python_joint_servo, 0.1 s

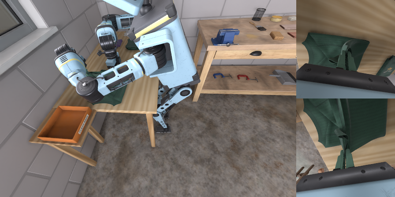R joints 118 -10 -88 97 -87 92 111, 324 135 966, 0 0 -100, -7 -100 0, 4. L joints 103 35 -70 91 -88 88 51, 545 127 962, -2 -32 -95, -6 -95 32, 5. Torso joints 416. Base. Camera 42 783 1481, 9 -63 -77, -100 -5 -8
right.servo_j([2.062, -0.166, -1.528, 1.698, -1.526, 1.599, 1.934])
right.gripper.move(0.004)
left.servo_j([1.804, 0.605, -1.224, 1.592, -1.543, 1.542, 0.893])
left.gripper.move(0.005)
torso.move(0.416)
base.move(0.000, 0.000, 0.000)

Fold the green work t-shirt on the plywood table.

right.servo_j([2.031, -0.205, -1.554, 1.647, -1.569, 1.555, 1.920])
right.gripper.move(0.000)
left.servo_j([1.750, 0.666, -1.206, 1.600, -1.531, 1.493, 0.825])
left.gripper.move(0.007)
